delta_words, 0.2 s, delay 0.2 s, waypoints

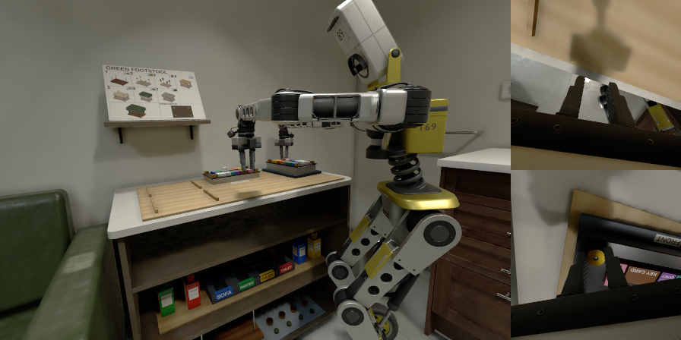R 180 189 1478, 0 100 0, 85 0 -52, 23. L -36 149 895, 0 100 -1, 80 0 61, 31. Base. Camera 1075, -1 18 98, 100 4 0

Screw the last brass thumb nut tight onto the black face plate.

R up 2 ccw 32 open 7 L right 0 tipaway 0 B500500500
